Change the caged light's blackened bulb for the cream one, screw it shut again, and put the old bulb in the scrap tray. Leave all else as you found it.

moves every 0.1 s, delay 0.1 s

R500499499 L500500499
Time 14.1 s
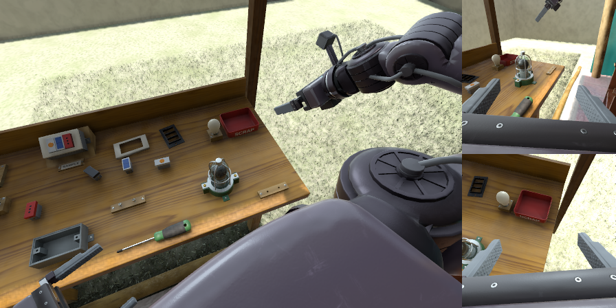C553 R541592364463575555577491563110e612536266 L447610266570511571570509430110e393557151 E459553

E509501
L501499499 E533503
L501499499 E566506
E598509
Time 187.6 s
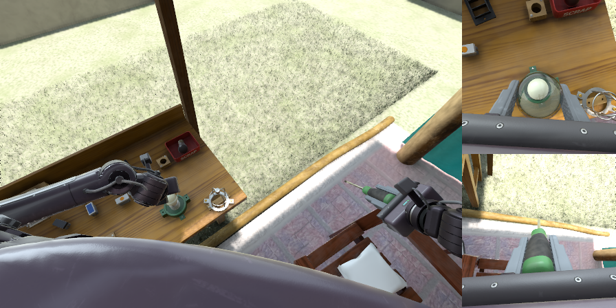C558 R593634302495577564569456558029e622552191 L443669322488591539596501527057e380586262 E511557

hold
L500509499
L500519500
L500525500
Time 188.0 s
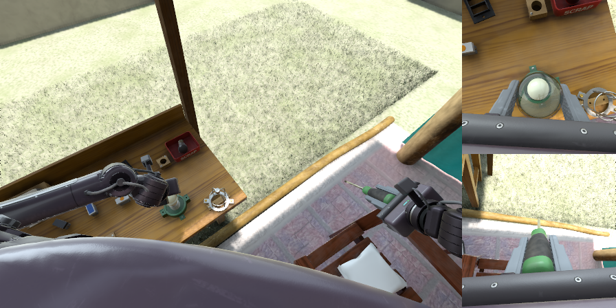C558 R593634302495577564569456558029e622552191 L444672322488591539596501528057e380586262 E511557

L499528499
L499529499
L500528499
L500523499
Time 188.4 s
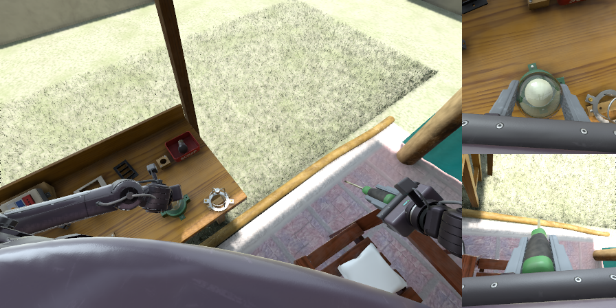C558 R593634302495577564569456558029e622552191 L444685322488591539596501528057e382589263 E511557

L499516499
L500511499
L500508499
hold
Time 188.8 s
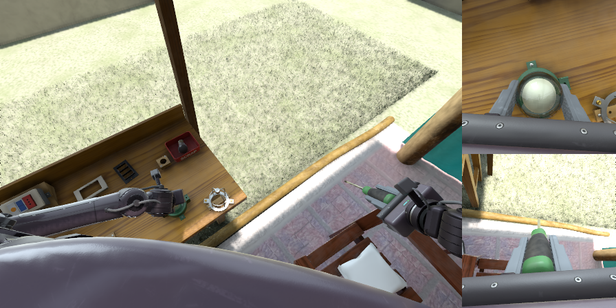C558 R593634302495577564569456558029e622552191 L444692322489591539596500527057e385592263 E511557

hold
hold
L499500499500500500519
hold
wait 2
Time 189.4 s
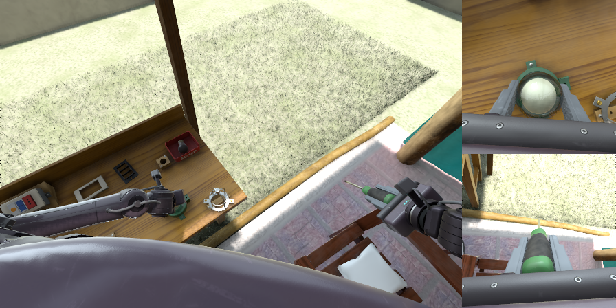C558 R593634302495577564569456558029e622552191 L444693322489591539596500527057e385592264 E511557

hold
hold
hold
hold
L501489494
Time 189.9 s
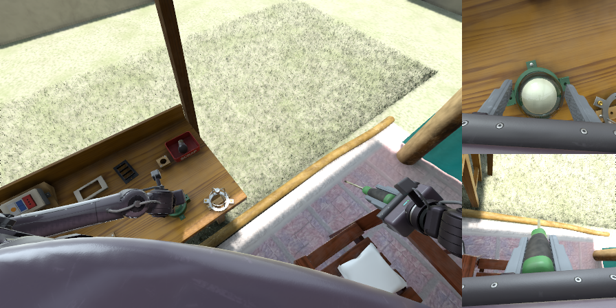C558 R593634302495577564569456558029e622552191 L444693322489591539596500527076e385592264 E511557

L503477489
L503468486
L505464484500500500495
L512465485
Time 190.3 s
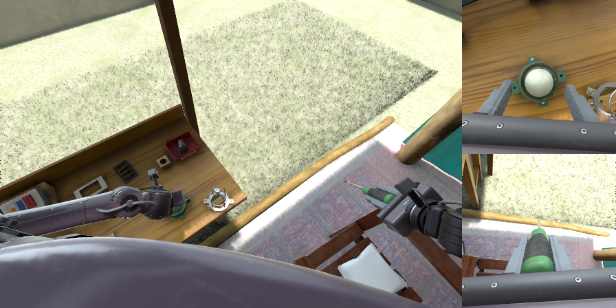C558 R593634302495577564569456558029e622552191 L445682317489591539596500527076e382588263 E511557

L521469489500499500500e507515489
L534480498
L544491506499499500500
L550495510499499500495
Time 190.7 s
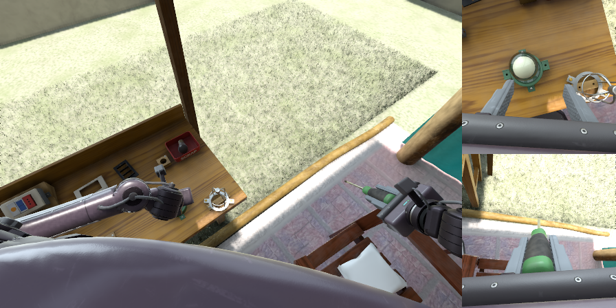C558 R593634302495577564569456558029e622552192 L457671315489591539596500528071e385593259 E511557

L551496510
L549496509500499500495
L545496507500499499500
L535496505500499499495
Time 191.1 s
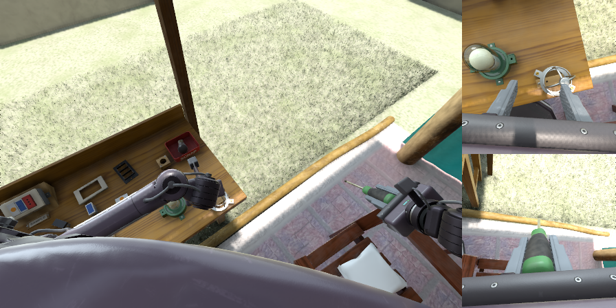C558 R593634302495577564569456558029e621552191 L479669319488592538595501530061e406613259 E511557

L524497504
L512498502500500499495
hold
L499500499500500500495
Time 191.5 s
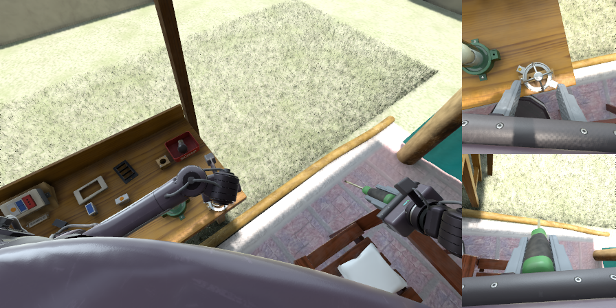C558 R593634302495577564569456558029e621552191 L488668321488592537595500530051e417617262 E511557

hold
hold
L497508503500501499489
L495516507500502499485
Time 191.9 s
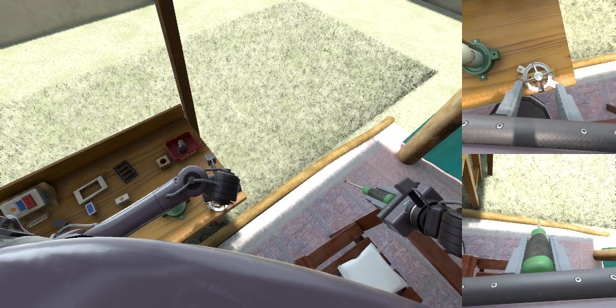C558 R593634302495577564569456558029e621552191 L488670321489592537595500530035e416617264 E511557

L494519509
L496519508
L497516506
L497512504
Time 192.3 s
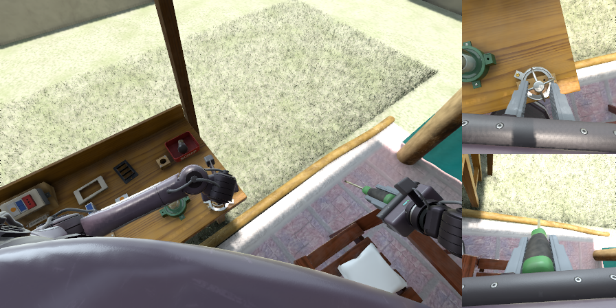C558 R593634302495577564569456558029e622552191 L487678324489592537596500529031e414614269 E511557

L498507501
hold
hold
L499499500500500500469
hold
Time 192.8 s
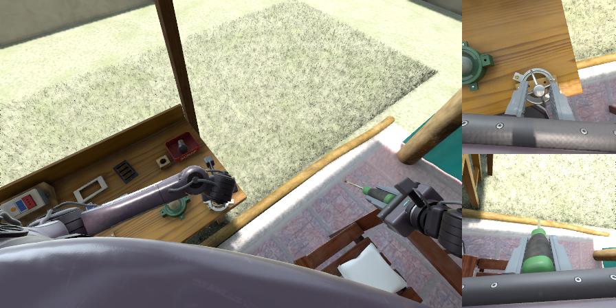C558 R593634302495577564569456558029e621552191 L486680325489592537596500529031e413613272 E511557

hold
hold
hold
hold
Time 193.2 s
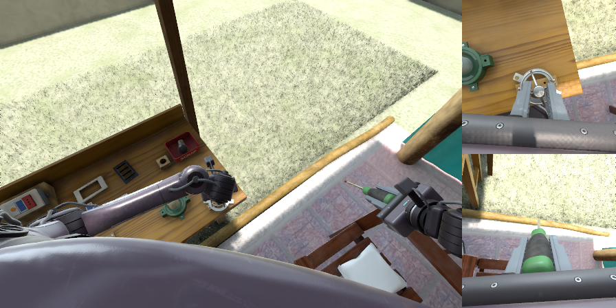C558 R593634302495577564569456558029e622552191 L486680326489592537596500529017e413613272 E511557

hold
hold
L499489499
L500477499
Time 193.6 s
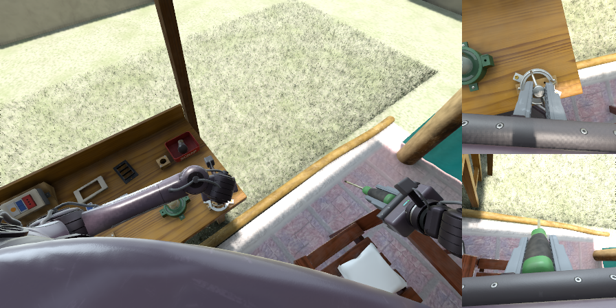C558 R593634302495577564569456558029e622552191 L486680326489592537596500529016e413613272 E511557

L500468499500498500500
L499461499500496500500
L498454499500494500500e530517465
L494451499501493500500e532513469
